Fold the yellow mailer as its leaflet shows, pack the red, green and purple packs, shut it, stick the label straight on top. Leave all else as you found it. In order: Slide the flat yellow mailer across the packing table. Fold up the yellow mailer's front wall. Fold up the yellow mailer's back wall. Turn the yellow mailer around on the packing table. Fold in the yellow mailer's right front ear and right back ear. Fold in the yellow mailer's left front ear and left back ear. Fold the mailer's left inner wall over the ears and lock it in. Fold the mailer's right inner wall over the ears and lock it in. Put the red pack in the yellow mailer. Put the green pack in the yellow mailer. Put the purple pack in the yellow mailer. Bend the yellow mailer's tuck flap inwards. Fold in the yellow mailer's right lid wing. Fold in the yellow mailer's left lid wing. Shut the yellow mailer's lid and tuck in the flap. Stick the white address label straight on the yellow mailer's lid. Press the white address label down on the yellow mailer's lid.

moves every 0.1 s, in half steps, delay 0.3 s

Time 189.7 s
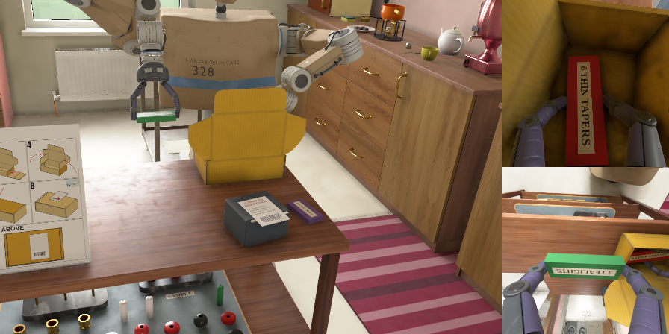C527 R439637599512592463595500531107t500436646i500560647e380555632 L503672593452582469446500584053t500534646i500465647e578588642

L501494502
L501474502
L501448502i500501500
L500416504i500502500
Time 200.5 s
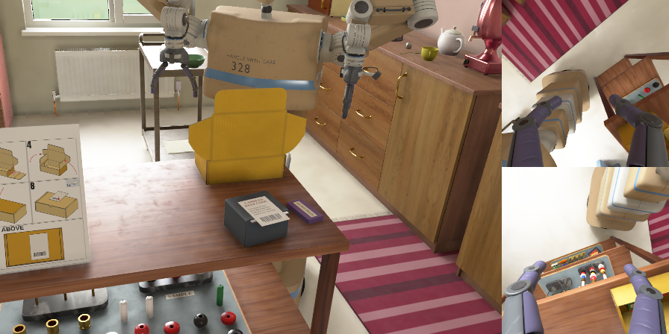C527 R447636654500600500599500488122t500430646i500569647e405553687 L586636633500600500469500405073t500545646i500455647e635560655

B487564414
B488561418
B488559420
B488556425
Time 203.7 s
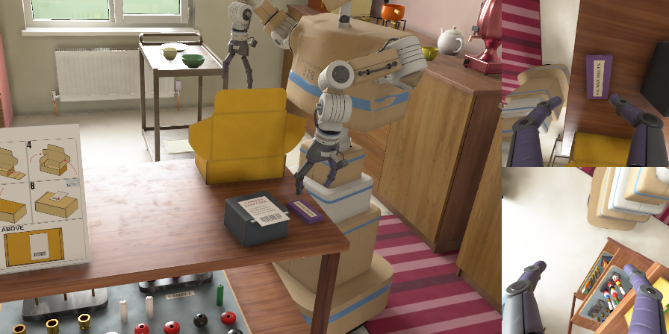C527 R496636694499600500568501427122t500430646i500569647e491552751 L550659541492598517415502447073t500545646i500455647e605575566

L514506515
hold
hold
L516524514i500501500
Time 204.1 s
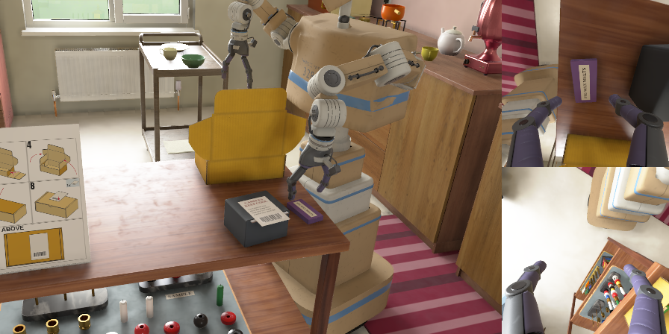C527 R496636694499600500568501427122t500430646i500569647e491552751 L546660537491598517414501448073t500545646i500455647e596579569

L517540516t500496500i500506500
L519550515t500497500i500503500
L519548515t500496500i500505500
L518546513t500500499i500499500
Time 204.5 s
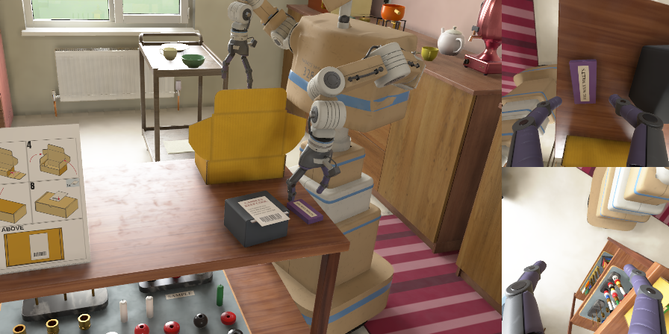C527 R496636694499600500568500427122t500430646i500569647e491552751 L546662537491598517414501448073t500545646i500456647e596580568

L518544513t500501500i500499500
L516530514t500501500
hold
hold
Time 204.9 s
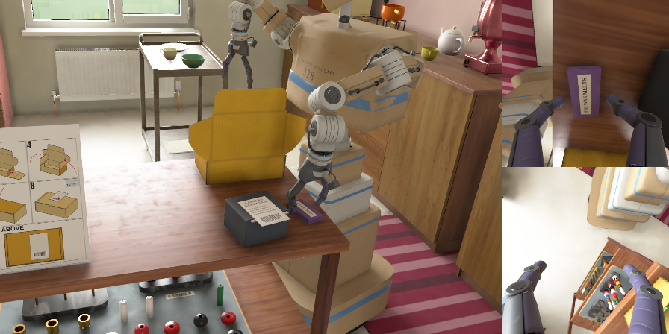C527 R496636694499600500568501427122t500430646i500569647e491552751 L547670537491598517414501448066t500542646i500459647e597585567

L514506515
hold
hold
Lt500495500i500505500
hold
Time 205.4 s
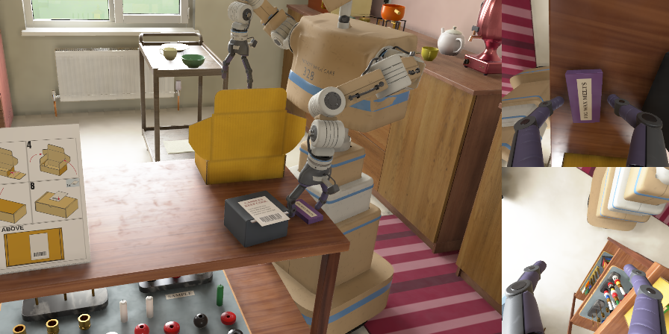C527 R496636694499600500568501427122t500430646i500569647e491552751 L547672537491598517414501448067t500543646i500458647e597587566

Lt500495500i500505500
Lt500495500i500505500
Lt500495500i500505500
Lt500495500i500505500
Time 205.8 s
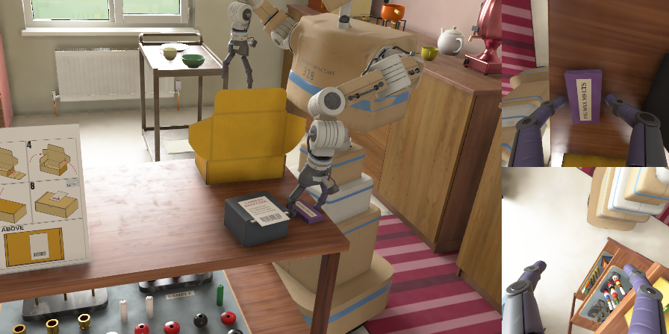C527 R496636694499600500568501427122t500430646i500569647e491552751 L547673537491598517414501448061t500539646i500461647e597587566

Lt500495500i500505500
Lt500495500i500505500
Lt500495500i500505500
Lt500497499i500505499
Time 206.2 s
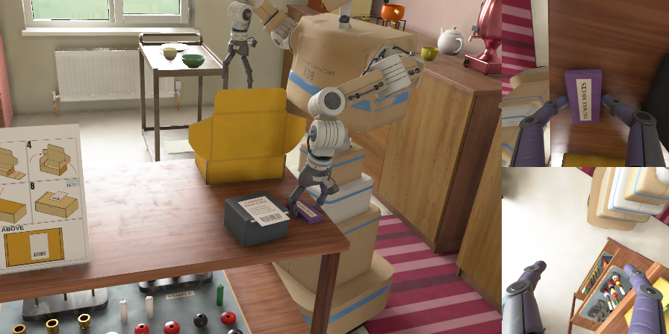C527 R496636694499600500568501427122t500430646i500569647e491552751 L547673537491598517414501448050t500533646i500467647e597587566

Lt500494498i500510497
Lt500492497i500515496
Lt500491498i500513497
Lt500490498i500513497
L517504516
L517496516t500491498
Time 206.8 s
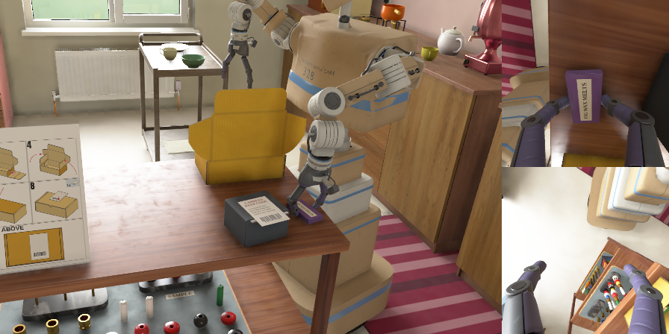C527 R496636694499600500568501427122t500430646i500569647e491552751 L547673537491598517414501448043t500530646i500470646e597587566

L515484517
L515470517
L515456517
L515440517
L515432517502498499500e436498537
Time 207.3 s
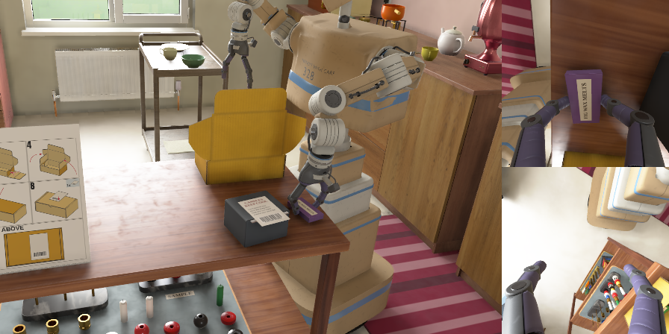C527 R496636694499600500568501427122t500430646i500569647e491552751 L547671537491598517414501448043t500530646i500470646e597585566

L515454520e434514534
hold
hold
hold
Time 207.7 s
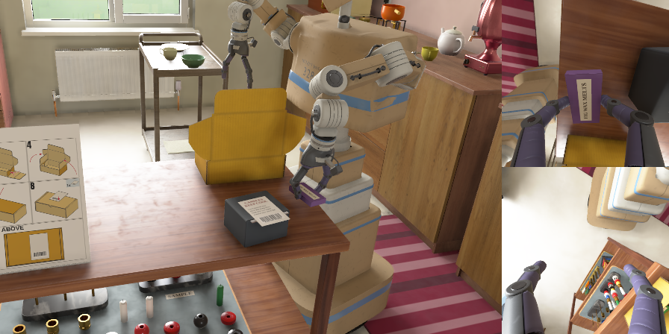C527 R496636694499600500568501427122t500430646i500569647e491552751 L547660537491598517414501448043t500530646i500470646e596579569

hold
hold
hold
L517514520
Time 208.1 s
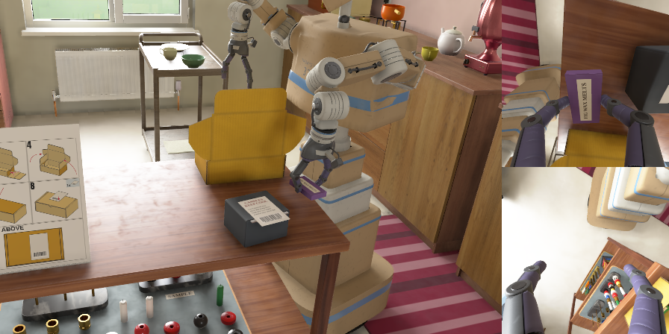C527 R496636694499600500568501427122t500430646i500569647e491552751 L547655537491598517414501449043t500530646i500470646e594579570

hold
hold
hold
L534504543502496499500
R506502499 L547494566
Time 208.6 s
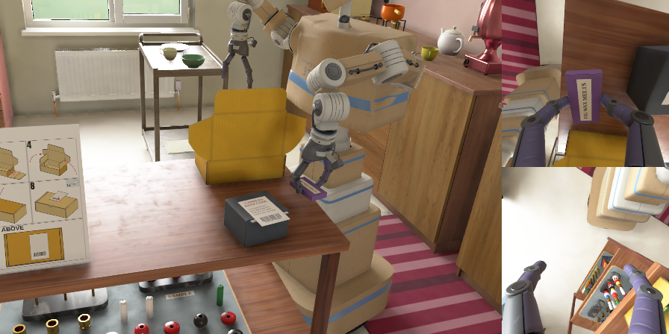C527 R496636694499600500568501427122t500430646i500569647e491552751 L547656537491598517414502449043t500530646i500470646e595579569

L558484578500496500500
L561478588500498500500
R504502500 L566476601501500497500e552482496
L566474606503500496500e544468507
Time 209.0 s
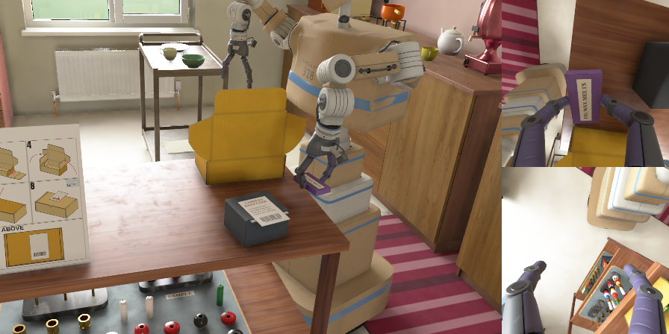C527 R496636694500600500568500427122t500430646i500569647e491552751 L551653542489598516416499446043t500530646i500470646e605577566

R504502500 L567472603504498498500e539466511
R504500500 L567470600504496498500e532476510
R504500500 L566470599504496498500e527484509
R504502498 L567468600504496498500e524480512
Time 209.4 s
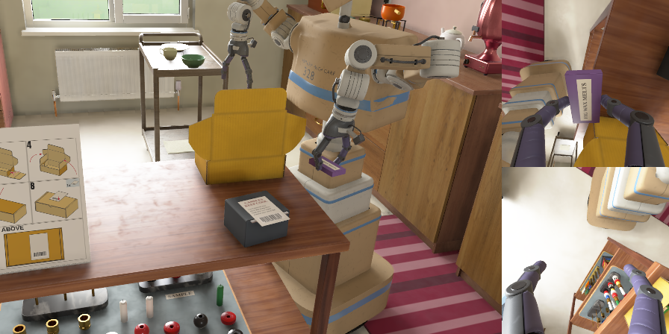C527 R496636693500600500568500427122t500430646i500569647e491552750 L561649558489598514416498445043t500530646i500470646e626573563

L565468599504496498500e521478514
R504502500 L565468599503496496500e515482512
R504502500 L562470594503496496500e510486511
L542478564
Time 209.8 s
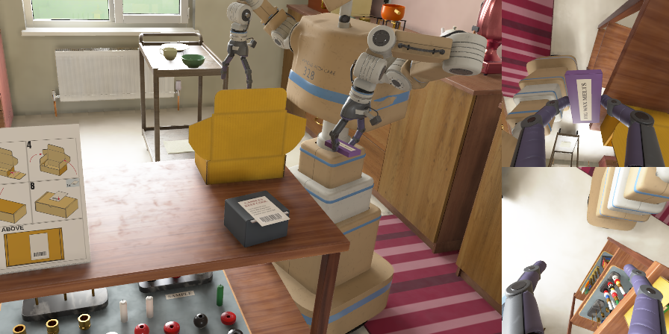C527 R495636693499600500568500427122t500430646i500569647e491552749 L574643577487598514418498442043t500530646i500470646e641570565

hold
L505496511
hold
hold
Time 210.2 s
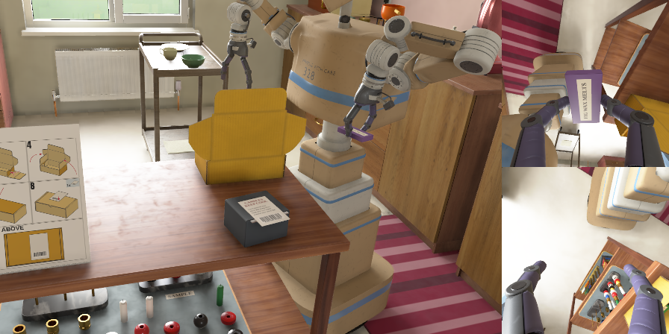C527 R495636692499600500568500427122t500430646i500569647e491553749 L585638593488598513420498440043t500530646i500470646e650569568

B501497504
B502492511
B504486520
B506480529
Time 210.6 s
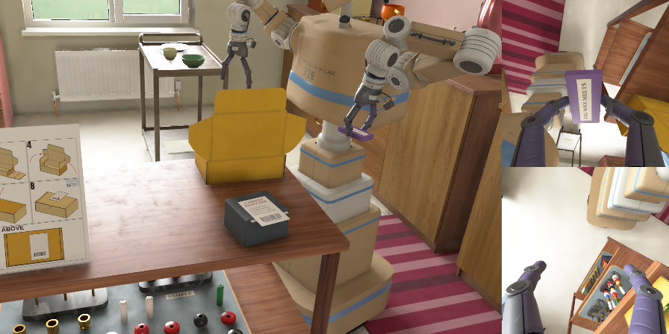C527 R495636692499600500568501427122t500430646i500569647e491553749 L586637593489598514420499440043t500530646i500470646e650569568

B509474537
B511468545
B512463552
B514459559
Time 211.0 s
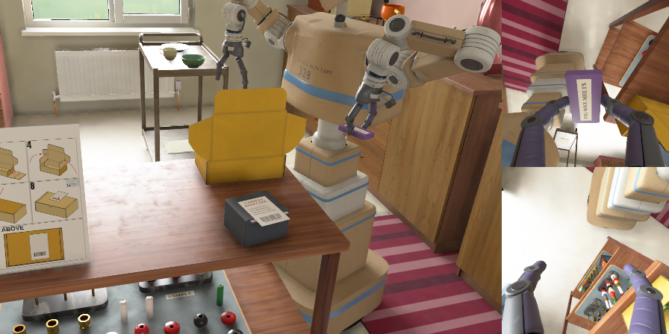C527 R490636690499600500573501432122t500430646i500569647e483553747 L587637597488598514424500435043t500530646i500470646e652569575

B516454566
B518450572
B519447575
B519445579
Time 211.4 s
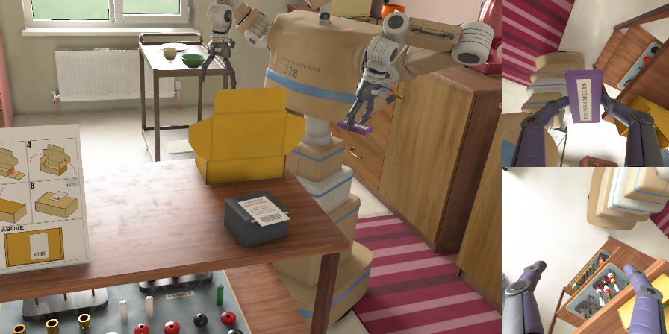C527 R478636683499600500583501444122t500430646i500569647e464553739 L588637606486598512435500424043t500530646i500470646e655569592

L483504480 B521443582
R493502490 B522441586
B523439588
B522440586
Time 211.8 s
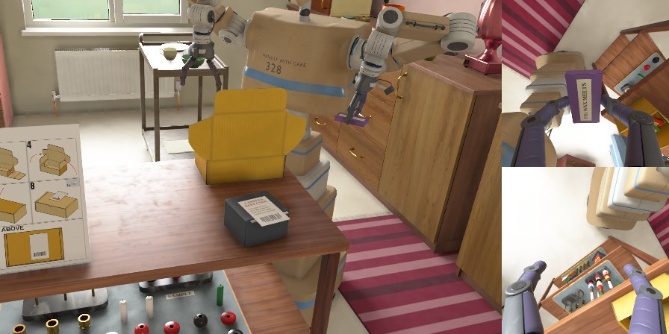C527 R465636674499600499592500460122t500430646i500569647e437553719 L587637619483598508450499413043t500530646i500470646e653568618

B523439588
B522441586
B521442583
B521443582
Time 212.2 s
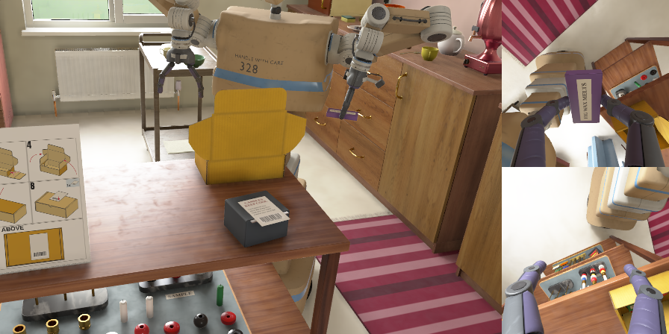C527 R450637654500600500599500484122t500430646i500569647e413553692 L582638632482598505474500404043t500530646i500470646e646568648

B519446577
B518449573
L501498502 B517453568
B515458560
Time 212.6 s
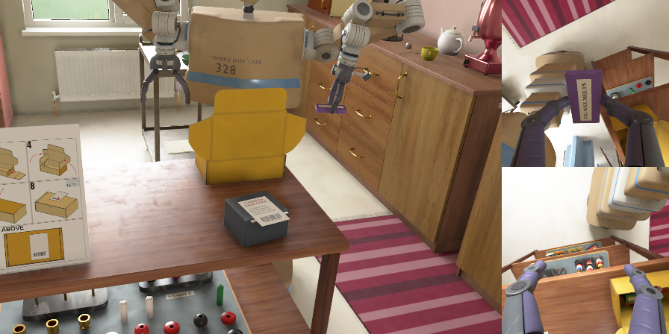C527 R440637631500600500599500511122t500430646i500569647e396553662 L574637644482598500500500400043t500530646i500470646e633568675

B513462555
B511467548
B509472540
B507477532
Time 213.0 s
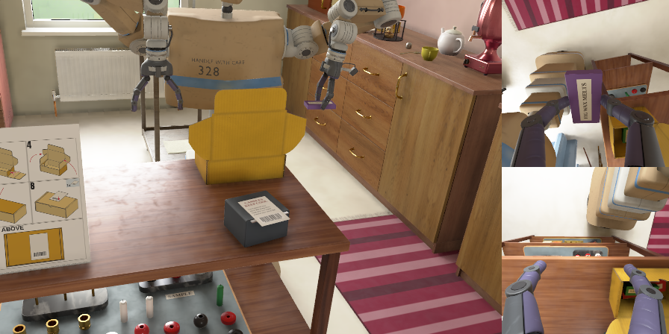C527 R438637614500600500596500529122t500430646i500569647e388553635 L566638652482598496519500402043t500530646i500470646e618568693

B505484522
B503490514
hold
hold
